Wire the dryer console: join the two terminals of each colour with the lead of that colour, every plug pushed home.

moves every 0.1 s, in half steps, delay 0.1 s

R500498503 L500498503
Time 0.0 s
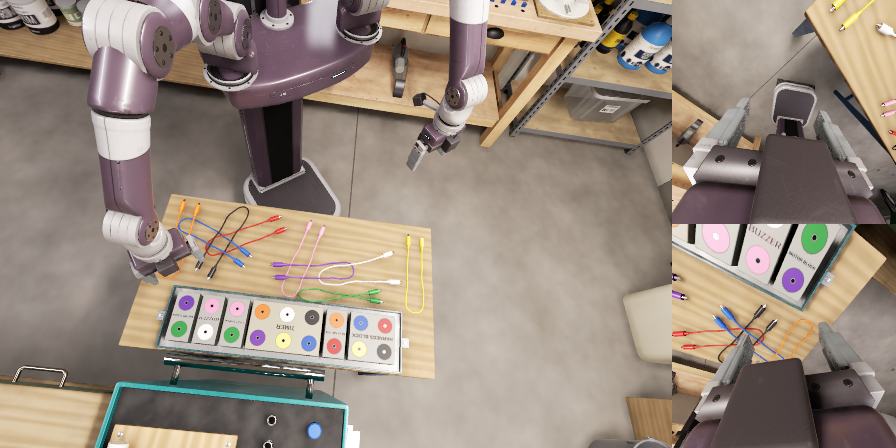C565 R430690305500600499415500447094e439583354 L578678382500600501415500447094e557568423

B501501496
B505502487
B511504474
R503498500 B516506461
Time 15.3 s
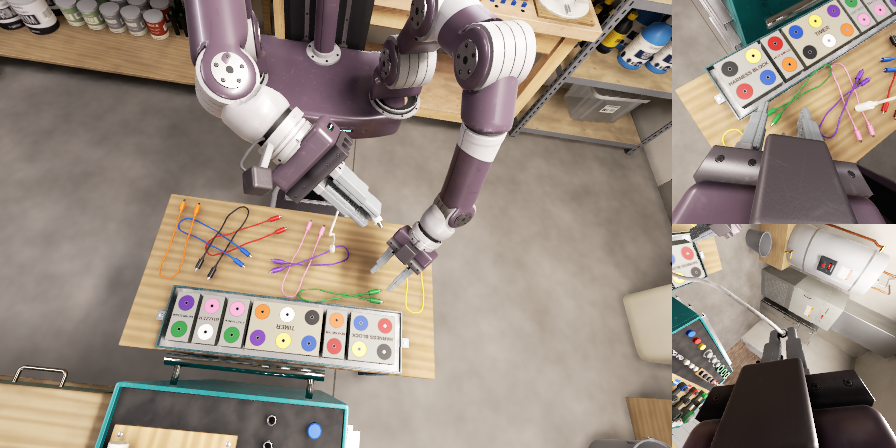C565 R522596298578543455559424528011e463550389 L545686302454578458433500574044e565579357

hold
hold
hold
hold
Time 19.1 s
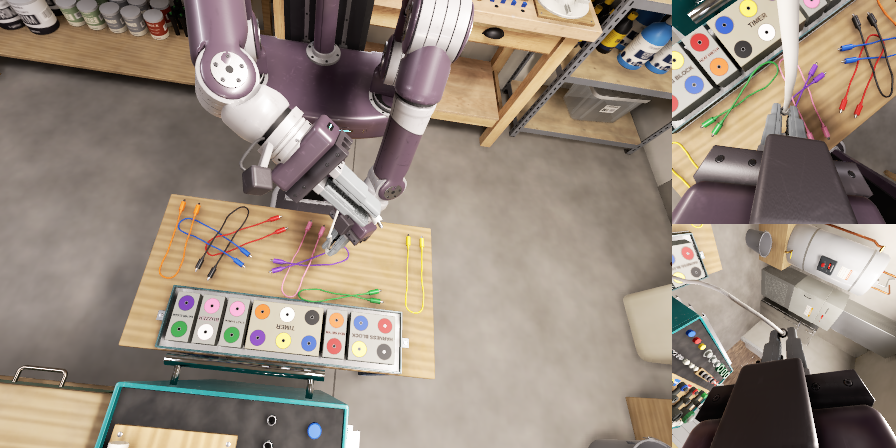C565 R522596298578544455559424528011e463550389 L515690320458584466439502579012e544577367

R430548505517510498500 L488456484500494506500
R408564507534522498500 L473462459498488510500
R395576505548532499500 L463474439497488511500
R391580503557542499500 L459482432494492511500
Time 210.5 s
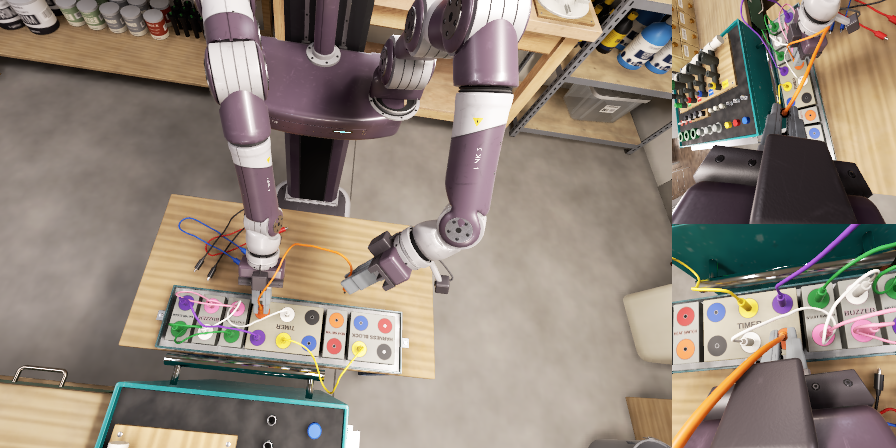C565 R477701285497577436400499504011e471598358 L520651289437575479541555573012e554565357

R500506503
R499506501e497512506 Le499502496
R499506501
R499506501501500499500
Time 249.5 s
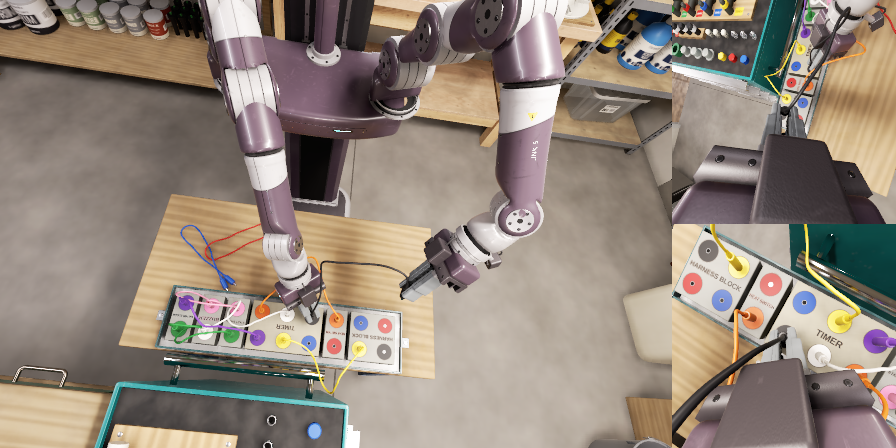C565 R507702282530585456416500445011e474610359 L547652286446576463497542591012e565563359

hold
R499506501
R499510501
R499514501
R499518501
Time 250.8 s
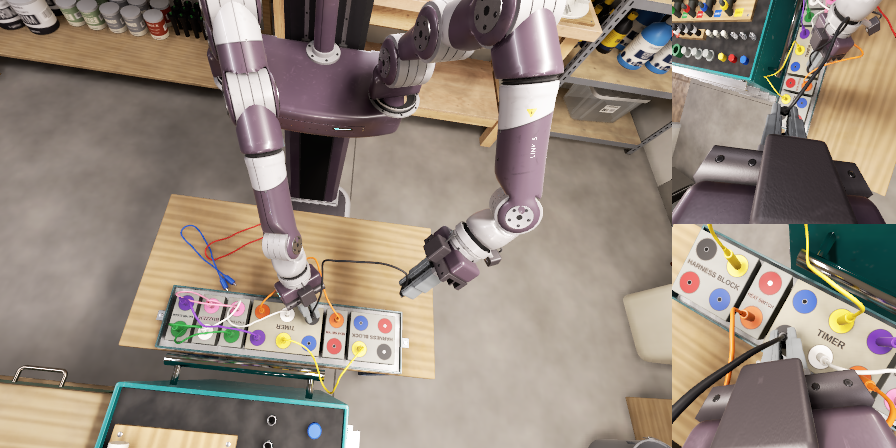C565 R507704282531583453416500445011e474613360 L547651287446575463497542591012e565563359

hold
hold
hold
hold
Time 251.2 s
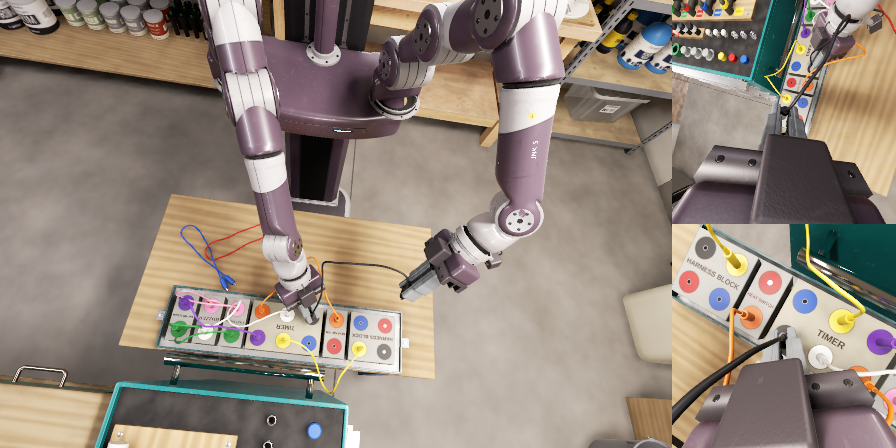C565 R507704282530584455417501445011e474612359 L547652286446575463497542591012e565563359

R499502501501500501500
R499500501
hold
hold
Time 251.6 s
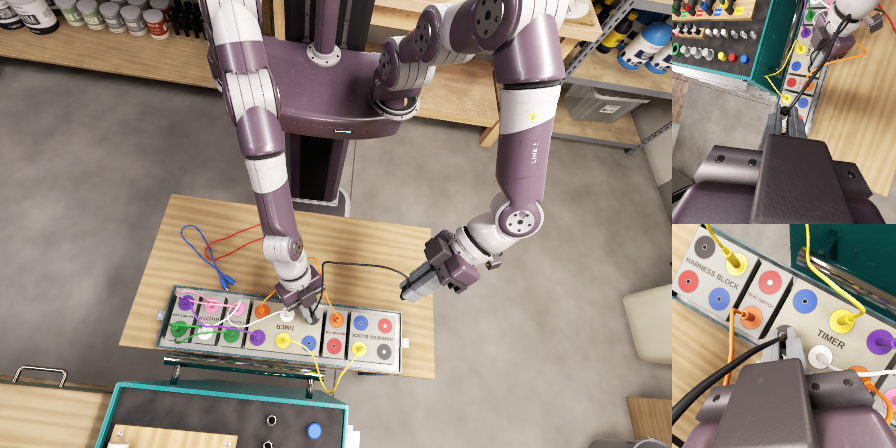C565 R508704282530585456417501445011e474611359 L547652286446576463497542591012e565563359

R499500501499500501519
hold
hold
hold
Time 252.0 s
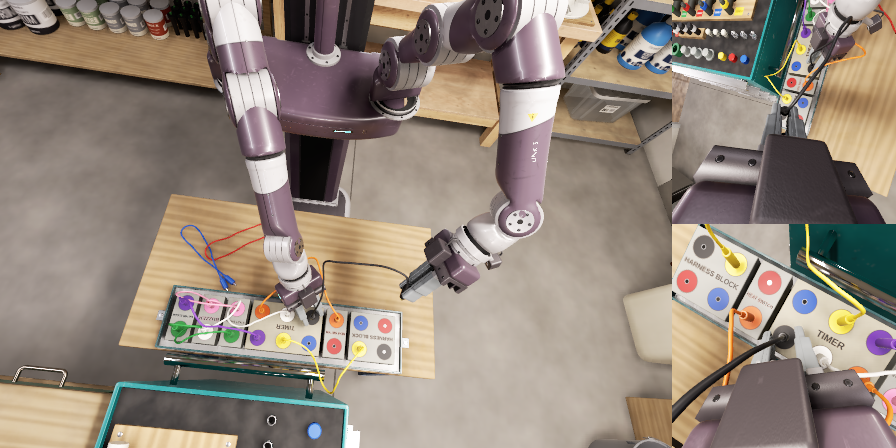C565 R507704282529585456417500445030e475611359 L547652286446576463497542591012e565563359

R494486508
R488464519
R482442530
R480426540
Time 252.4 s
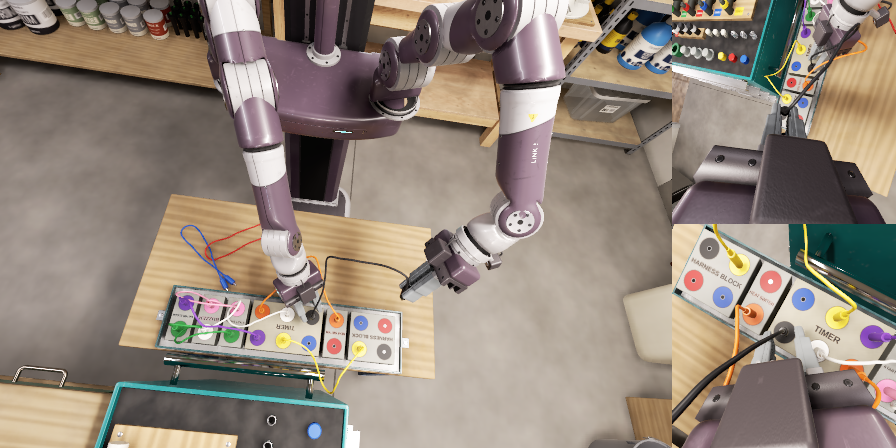C565 R506699285529585455417500445030e474608361 L547652286446576463497542591012e565563359

R479418547500502500500
R474416551500506500500
R469422548497512500500
R460430542493518501500
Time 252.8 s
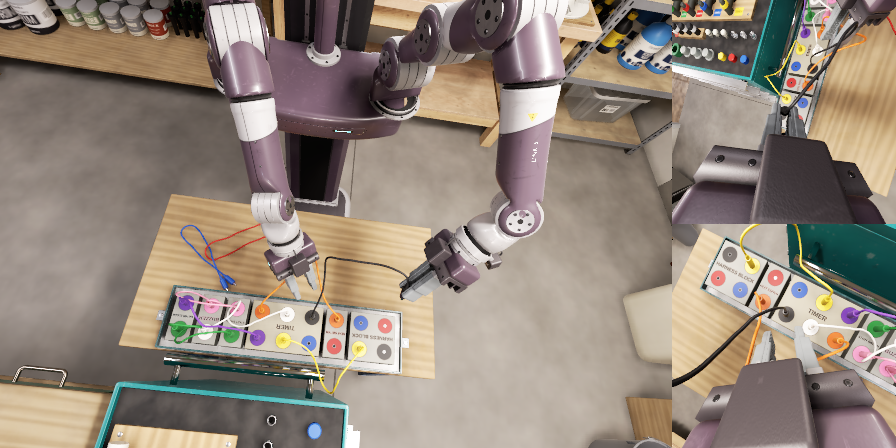C565 R501682294528584453415499448030e470592372 L547652286446575463497542591012e565563359

R453442535491522503500
R451452527494522503500
R450462519496522501500
R449470515497520503500
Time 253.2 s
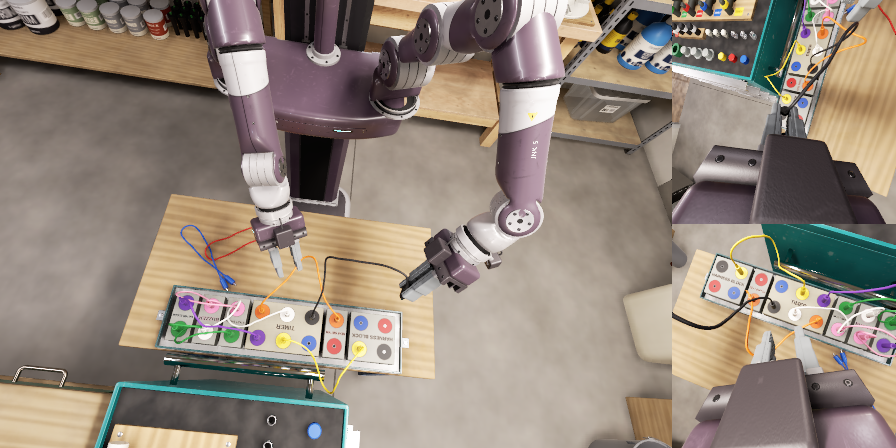C565 R492670301519581445408496462030e467578382 L547652286446575463497542591012e565563359

R447474517498516504500
R443476518501514504500
R427474524504514504500
R407474535511512506500
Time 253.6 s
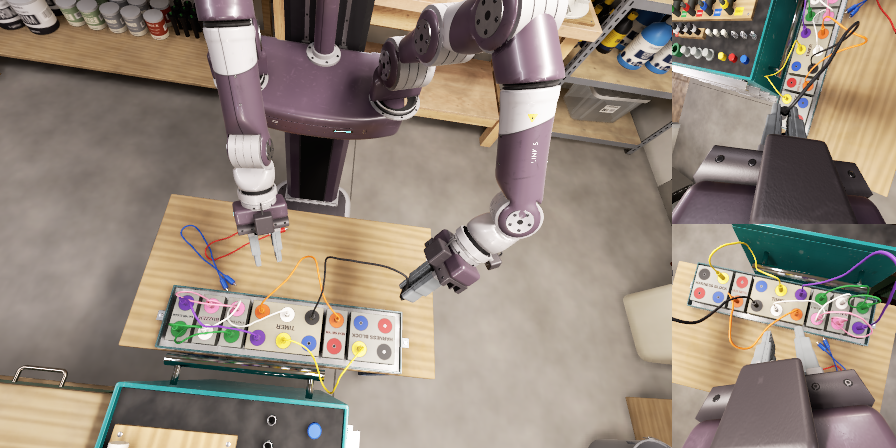C565 R481665305511582443404494473030e465566381 L547652286446576463497542591012e565563359

R391474544522508509500e463446502 Le499500501
R379476550532500511500e458448496 Le500504500
R374482555539490510500e452470501 L500508486501496501500
R373482558541486509500e454486507 L506522462503492503500
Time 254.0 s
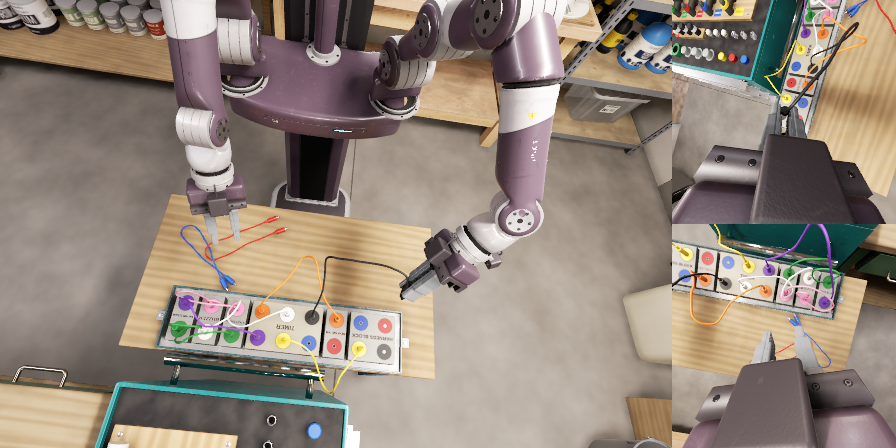C565 R458659314505591458404493473030e458556384 L547652285446575463496542591012e565563359

R376478558534486507500e459492511 L508540438508484506500
R379476558523490504500e458494517 L508560421518474508500
R382476558507496499500e462492530 L510584425528466507500
R388476555489506494500e465492541 L506602445537462504500
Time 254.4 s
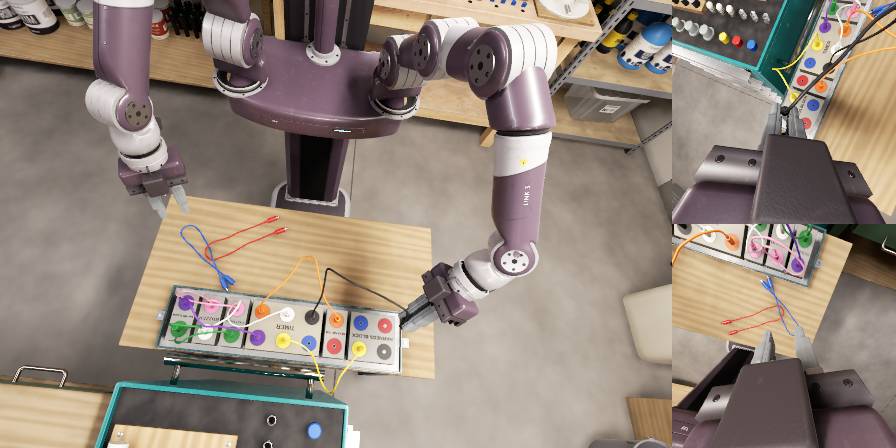C565 R432654326506597477407497463030e448554387 L549663271447577465482531594012e567574348

R393476553478512491500e467494544 L505614468538458503500
R396478550473516489500e466500540 L506618483537452507500
R404480546476514489500e465502527 L507610493527458508500
R417482540483510494500 L506594497511478503500
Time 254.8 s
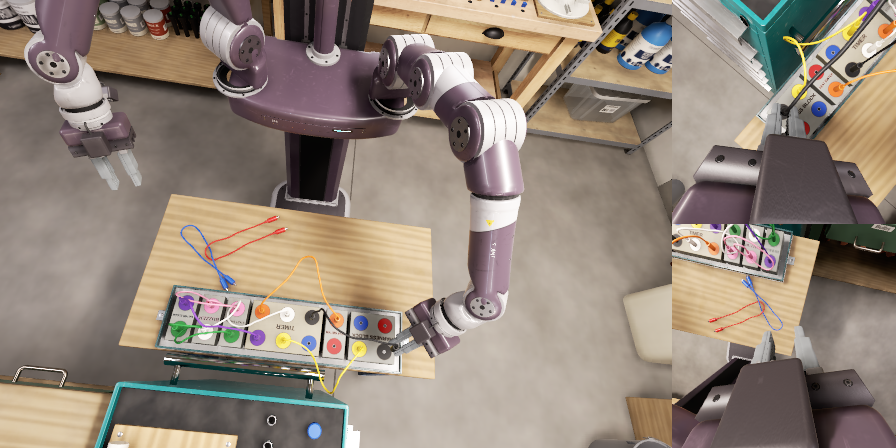C565 R410650337511591461404499472030e441552397 L550688265454584472453503588012e567594336

R440488526 L503564500503492500500
R471494513 L503530503
R491498505 L503504503
hold
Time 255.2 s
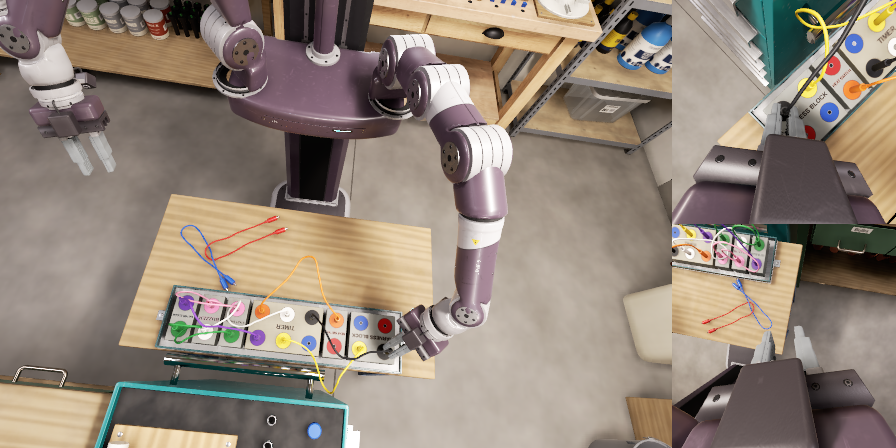C565 R400648341511589456403500474030e436553399 L550699264455585472447500585012e567604332

hold
hold
hold
R501498504 L497498503
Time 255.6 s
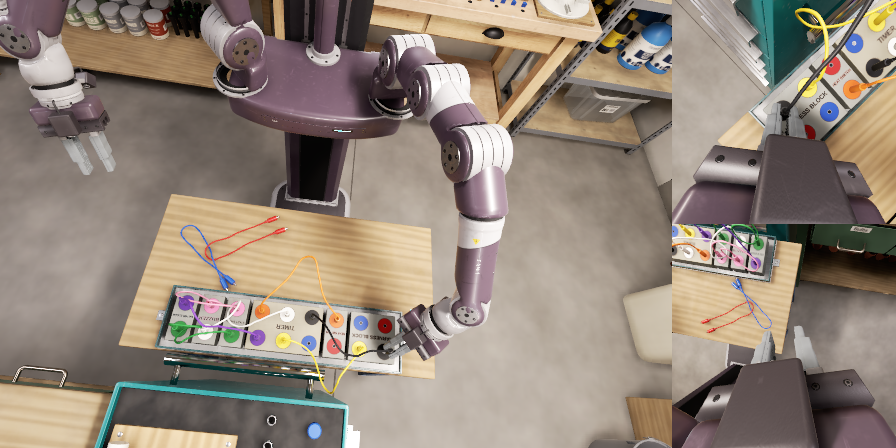C565 R399648341511589456403499475030e436553399 L550699264455585472447500585012e567604332

R501496504
hold
R500498503
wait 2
L503510503
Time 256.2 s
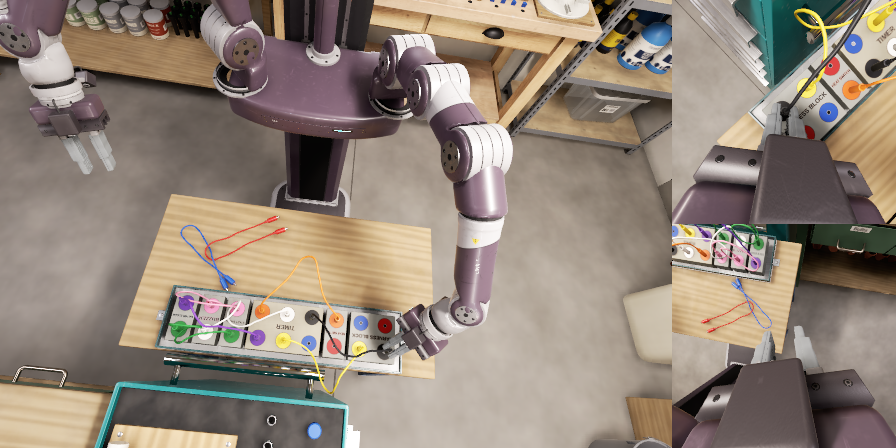C565 R400648342511589456403499475030e436553399 L550699264455585472447500585012e567604332

L504522504
L503520503
L500512503
L500508503
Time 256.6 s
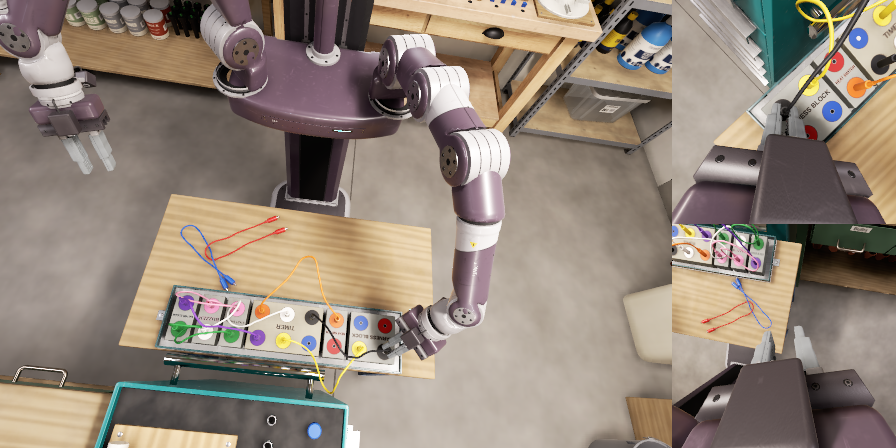C565 R400648342511589456403499475030e436553399 L550702265455585472447500585012e567607332

L500508503
L501506501
L503504503
hold
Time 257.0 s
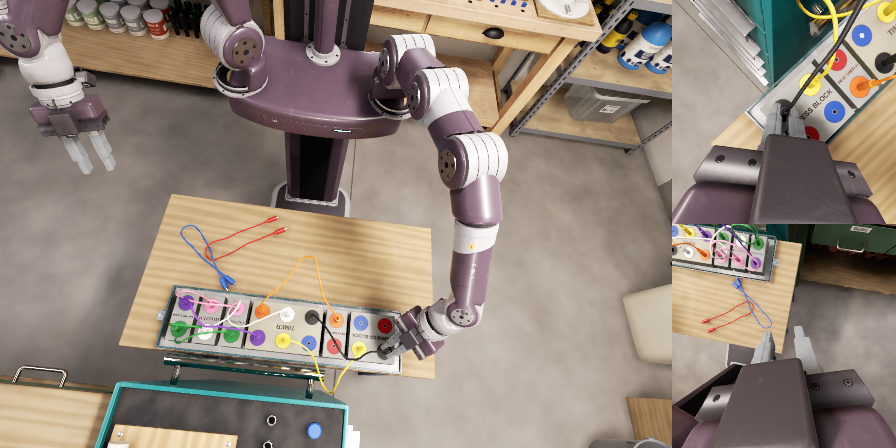C565 R399648342511589456403499475030e436553399 L550704265455585472447500585012e567608331

hold
L503504503
L503510503
L503512503
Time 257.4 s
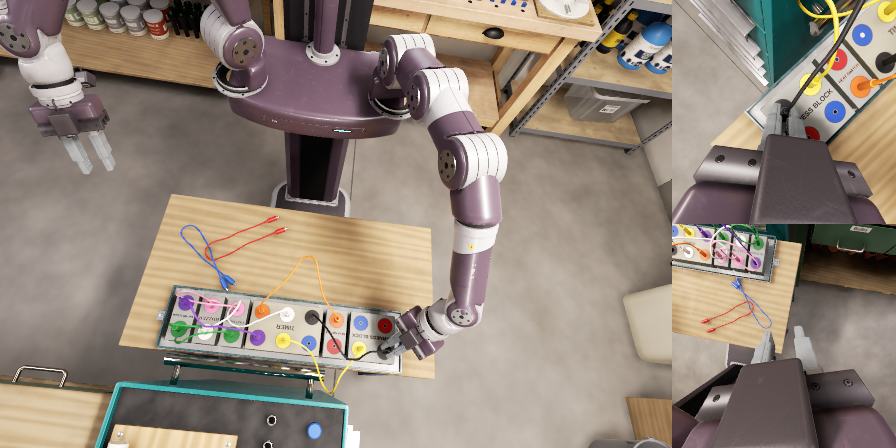C565 R399648342511589456403499475030e436553399 L550705265455585472447500585012e567608331

L503514503
L503518503
L503522503
L503524503
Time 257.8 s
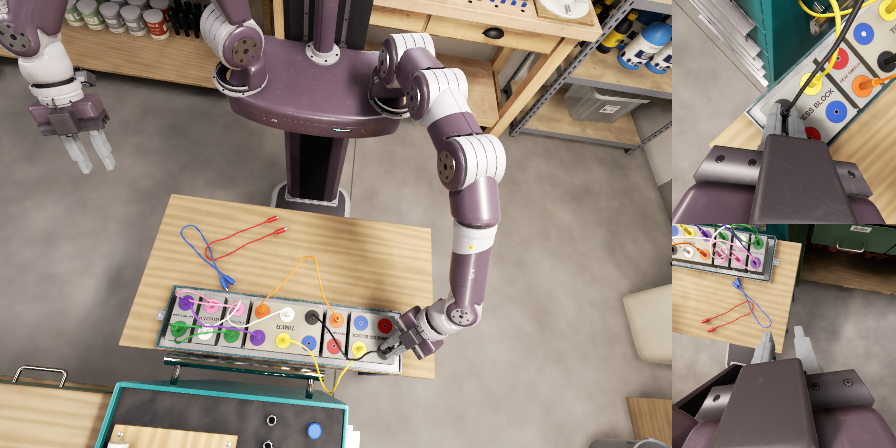C565 R399648342511589456403499475030e436553399 L550706265454584471447500585012e568610331

L503524503
L503528503
L503534503
L503538503
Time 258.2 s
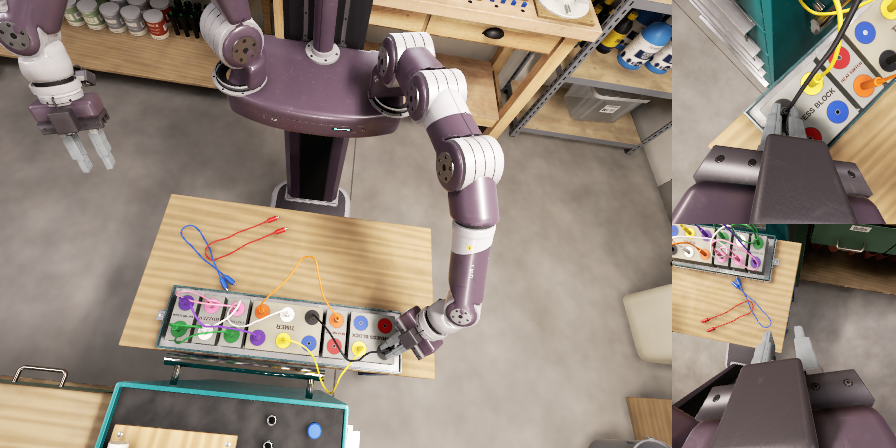C565 R399648343511589456403499475030e436553399 L550706265454584471447501585012e568611331

L503502497500500500500
hold
hold
L503502497
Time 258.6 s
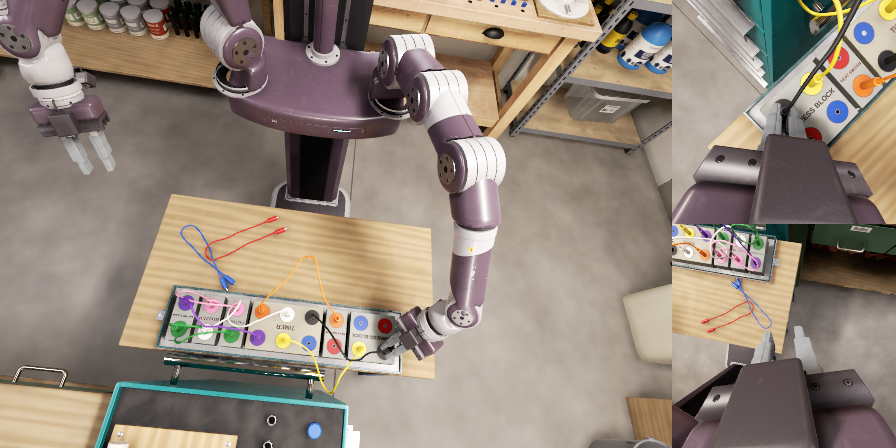C565 R399648341511589456403499475030e436553399 L550706265453584472448499585012e568611331

hold
hold
hold
L503500497
hold
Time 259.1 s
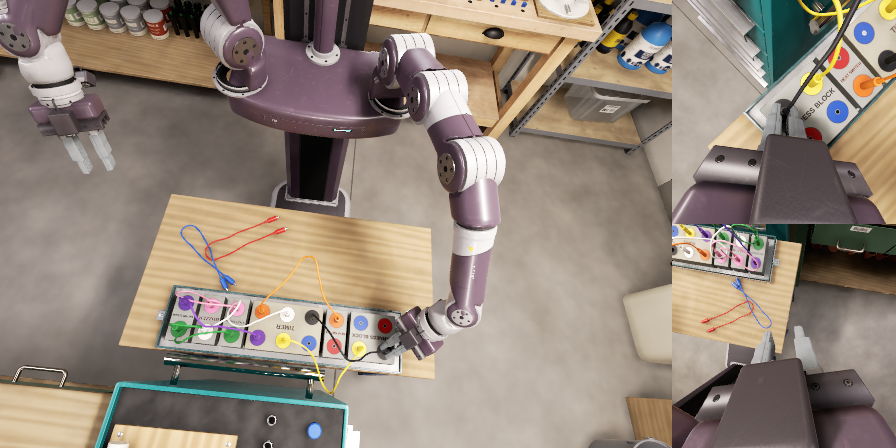C565 R399648342511589456403499475030e436553399 L550706265453584471448500585012e568611331

hold
L501498501500500500500
hold
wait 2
L500498503
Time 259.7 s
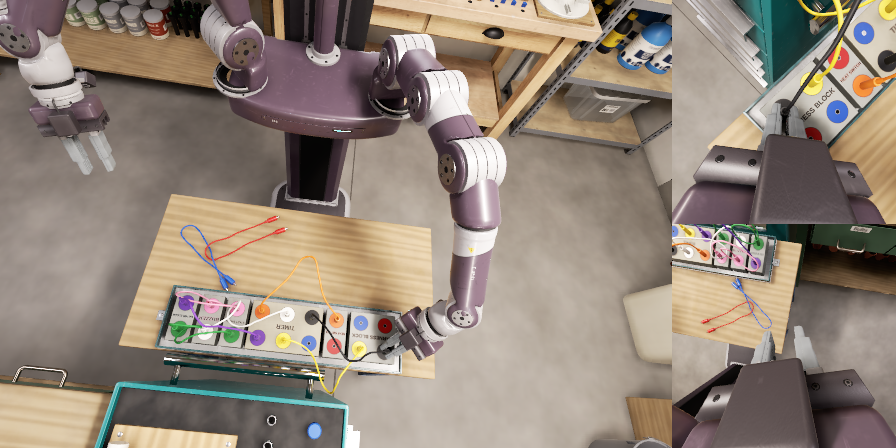C565 R399648341511589456403499475030e436553399 L550706265453584472448499585012e568610331

hold
hold
hold
L501498501500500500519
hold
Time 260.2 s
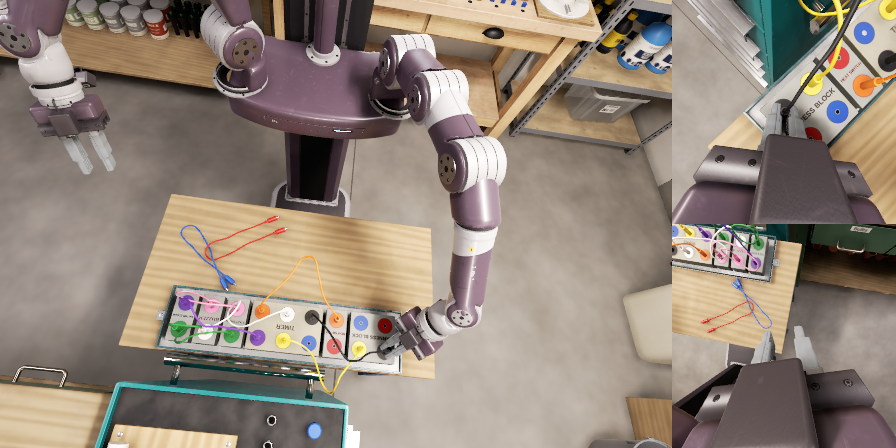C565 R400648342511589456403499475030e436553399 L550706265453584472448500585012e568610331

hold
L500498503
R504502499500498503496 L504492504
R523512487500494511500 L515468510
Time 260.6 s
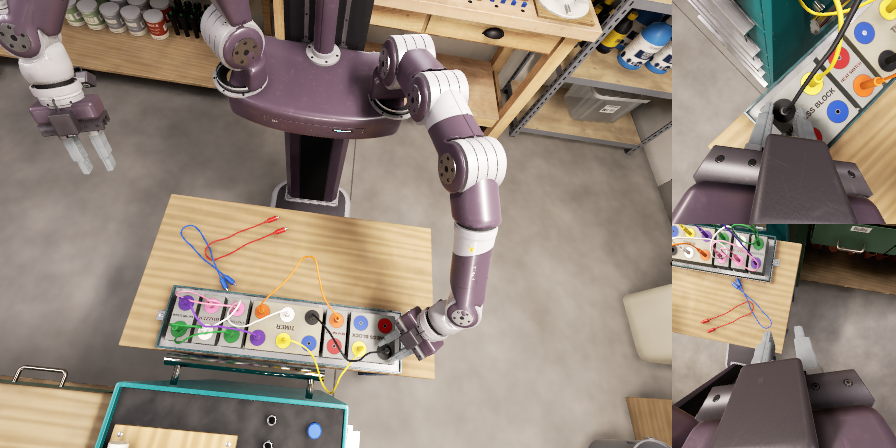C565 R400648341511589456403499475030e436553399 L550706265453584472448500585031e568610331

R542522477501486524500 L528440518499500499500
R549526473501474542500 L541416530
R549524473502462558500 L548400540
R549522473503450562500 L549396550503500500500
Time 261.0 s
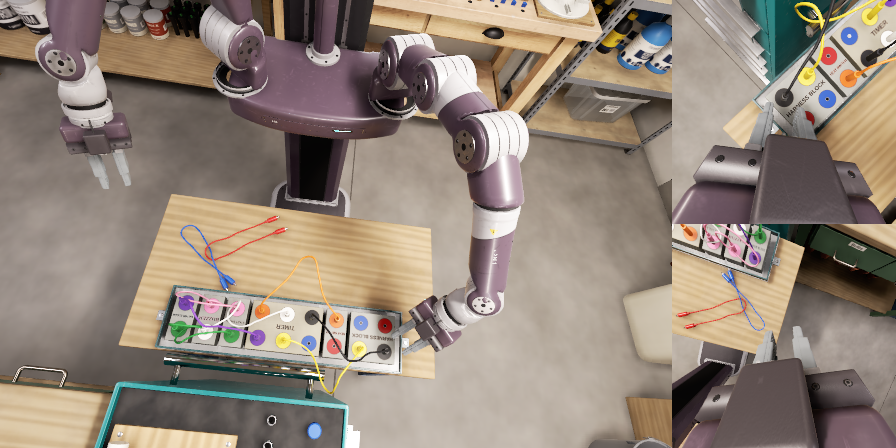C565 R408653336496591458411478461026e441553398 L557692269454584471447501585031e571599335

R545520472504444560500 L549398558506498497500
R541520473500440552500 L550406568507494496500
R538518473497438544500 L551414575507490496500
R535514479496442534500 L554422584506486495500
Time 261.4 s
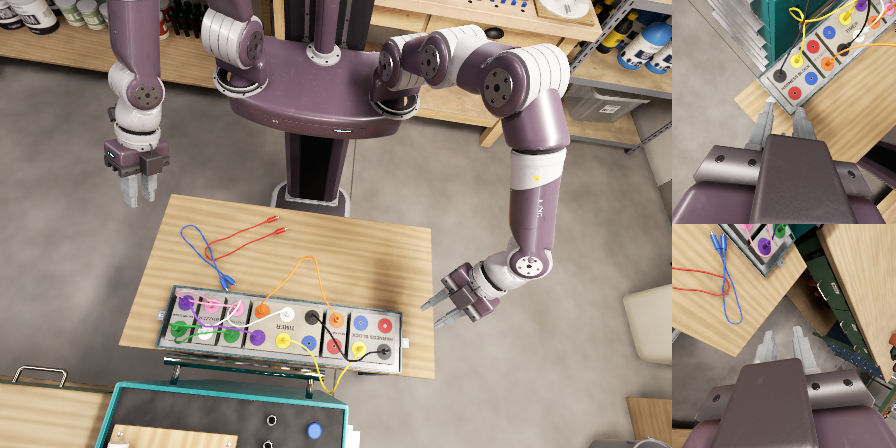C565 R417658330476585453451448430026e447553394 L568672281456585471444499583031e575579347

R532514481493446528500e507526504 L555430591504480493500e503454544
R530516483489442527500 L556440598503476494500e498430583
R533518480486436526500 L557446602502474493500
R535522481484430526500 L556452601504476493500
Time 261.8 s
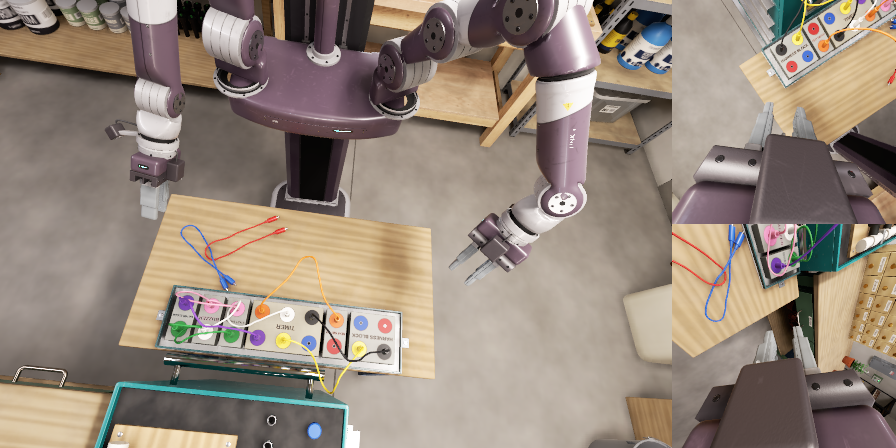C565 R424661325481577439497437422026e449557393 L581657301465587466432501573031e576563364

R535526481479426525500 L552458599506480497500
R533526483476424525500 L544462588504488499500
R530528485472424526500 L533470568504494499500
R526530487469426526500 L518484537
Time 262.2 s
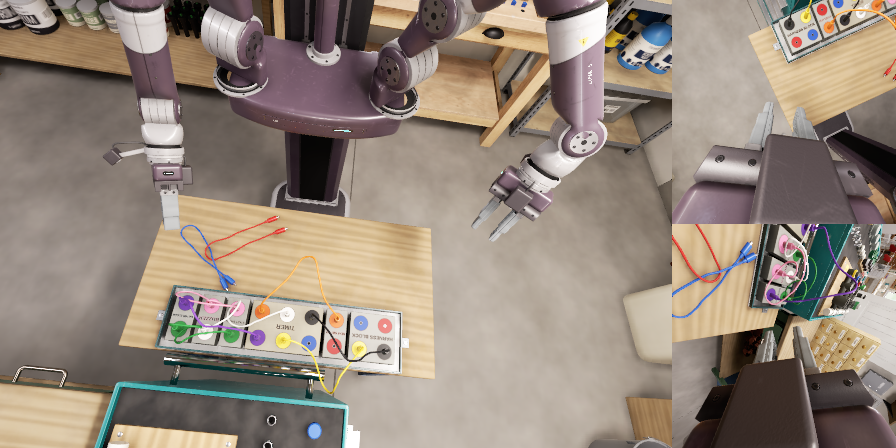C565 R431667320504565424548432445026e442564386 L591649320471589464423501564031e574553381

R524534488467426526500
R522536488465428527500
R520538489465430530500
R519542494465432533500
